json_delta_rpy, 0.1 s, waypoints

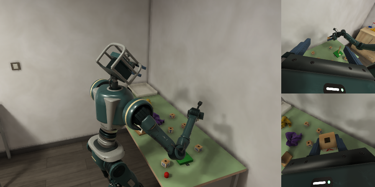R 592 -224 267, 72 41 -56, 50 -86 1, 44. L 342 126 576, 58 -77 -29, -82 -54 -19, 110. Base. Camera -572 -1012 1013, 57 72 -39, 79 -62 2

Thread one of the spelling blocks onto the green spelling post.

{"right": {"position": {"x": 11.1, "y": 33.1, "z": 23.0}, "rotation": {"roll": 0.2, "pitch": -0.1, "yaw": 0.5}, "grip": 0.35}, "left": {"position": {"x": -0.1, "y": 0.1, "z": 0.1}}, "base": {"forward": -0.3, "left": 0.3, "turn_left": 0.0}}
